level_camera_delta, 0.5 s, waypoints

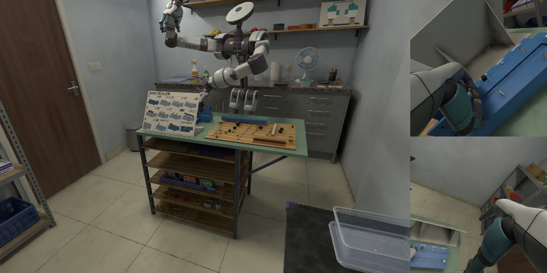R -244 -100 1715, 0 100 0, -63 0 -78, 119, tips 21 -14 152, 30 130 154, 6 130 155. L -68 514 1599, 1 99 -12, 53 10 84, 5, tips 24 -39 133, 27 -72 136, 9 -56 79. Base. Camera 1395, -2 41 91, 100 4 0

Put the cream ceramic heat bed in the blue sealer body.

R500500500500500500500 L500499500500500500520t500514500i497484499m500501509 B500500500
